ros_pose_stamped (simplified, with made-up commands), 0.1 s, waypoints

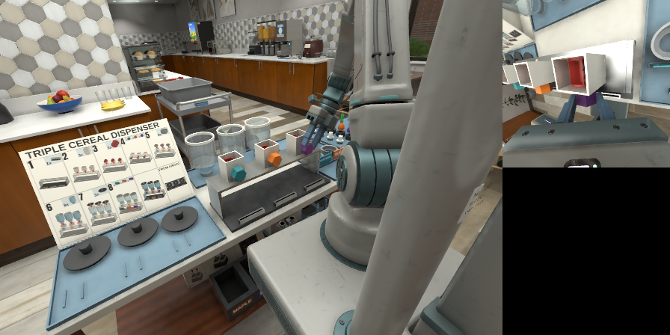R 409 -153 163, 3 50 -86, 8 -86 -50, 37. Base. Camera -144 337 502, 78 -37 -50, -46 -88 -7
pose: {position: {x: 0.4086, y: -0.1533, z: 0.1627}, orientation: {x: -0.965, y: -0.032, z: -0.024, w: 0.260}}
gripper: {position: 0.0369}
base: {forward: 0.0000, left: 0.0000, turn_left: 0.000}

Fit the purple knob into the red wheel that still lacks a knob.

pose: {position: {x: 0.4158, y: -0.1526, z: 0.1607}, orientation: {x: -0.965, y: -0.035, z: -0.034, w: 0.259}}
gripper: {position: 0.0295}
base: {forward: 0.0003, left: 0.0000, turn_left: 0.000}
